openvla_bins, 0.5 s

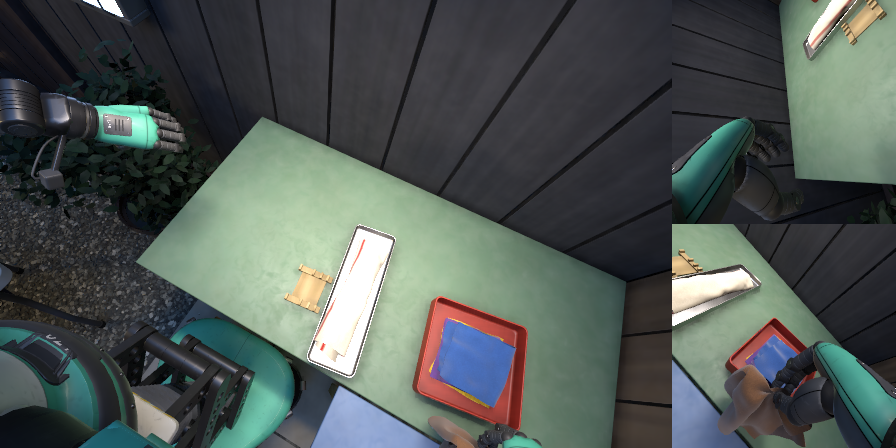R 257 381 512, -6 44 90, 19 -88 44, 0, tips 15 41 123, 24 54 125, 6 53 124, -10 43 56, -22 41 51. L -371 -166 648, -6 -7 100, -100 -1 -6, 52, tips 15 -14 124, 21 -80 125, 4 -80 125, -13 -81 121, -27 -83 109. Base. Camera 1560, 5 -43 -90

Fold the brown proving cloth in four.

146 104 162 128 129 130 0 128 128 128 128 128 128 128 128 128 128 128 128 128 128 128 128 128 128 128 128 128 136 128 128 128 128 128 128 128 128 128 128 128 128 128 128 128 128 128 128
